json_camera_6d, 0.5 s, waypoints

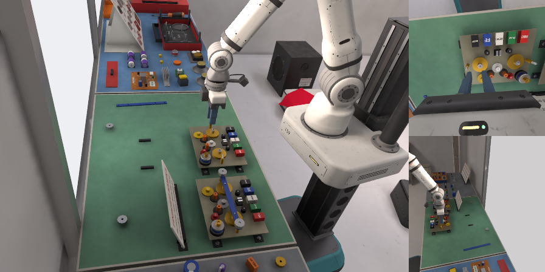R 24 -61 1091, -10 77 63, 20 64 -75, 23. Base. Camera 730, 10 -77 -63
{"arm": {"position": [0.024, -0.061, 1.091], "rotation": [0.975, -0.051, 0.215, 0.198, 0.635, -0.746], "gripper": 0.023}, "base": [0.000, 0.000, 0.000]}

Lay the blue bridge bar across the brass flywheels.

{"arm": {"position": [-0.126, -0.119, 1.172], "rotation": [0.968, -0.073, 0.242, 0.233, 0.631, -0.740], "gripper": 0.027}, "base": [0.000, 0.000, 0.000]}
